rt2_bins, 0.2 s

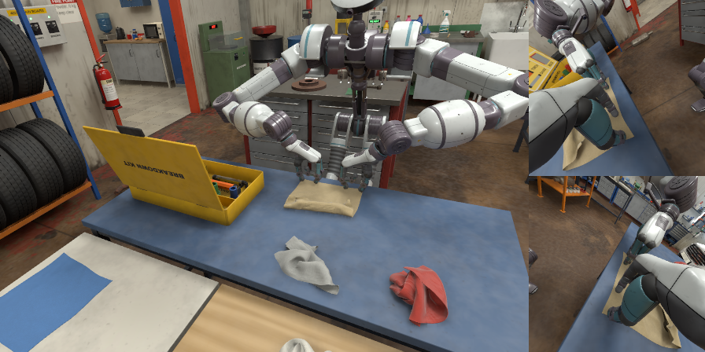R 560 -54 21, -1 0 -100, 0 100 0, 21, tips 21 29 153, 22 87 155, 8 54 93. L 557 119 21, 1 0 -100, -1 100 0, 20, tips 21 -30 153, 22 -86 155, 9 -54 93. Base. Camera 1564 294 668, -76 -41 -51, -44 89 -7

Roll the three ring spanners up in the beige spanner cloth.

0 128 131 128 128 128 128 223 128 128 128 128 126 128 128 128 128 128 126 128 128 128 128 227 129 127 128 129 129 128 128 128 128 128 128 128
